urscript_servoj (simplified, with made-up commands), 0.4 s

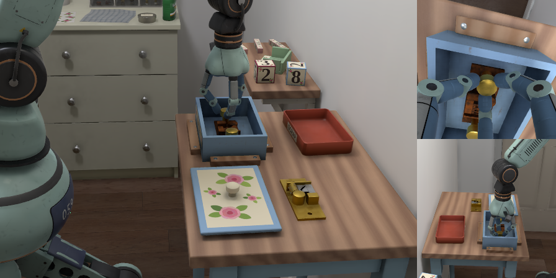R joints -24 11 116 -7 42 40, 366 166 47, 1 0 -100, 98 -19 1, 20, tips 0 -18 145, 15 10 146, -16 7 146. Torso joints 149. Base. Camera 346 -911 541, -1 88 -47, 100 3 2
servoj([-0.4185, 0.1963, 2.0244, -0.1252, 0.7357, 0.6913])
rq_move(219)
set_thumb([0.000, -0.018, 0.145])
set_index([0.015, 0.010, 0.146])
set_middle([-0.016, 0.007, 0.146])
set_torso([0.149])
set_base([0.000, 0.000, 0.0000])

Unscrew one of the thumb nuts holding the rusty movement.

servoj([-0.4212, 0.1993, 2.0193, -0.1280, 0.7436, 0.7983])
rq_move(204)
set_thumb([0.000, -0.022, 0.146])
set_index([0.019, 0.012, 0.146])
set_middle([-0.020, 0.010, 0.147])
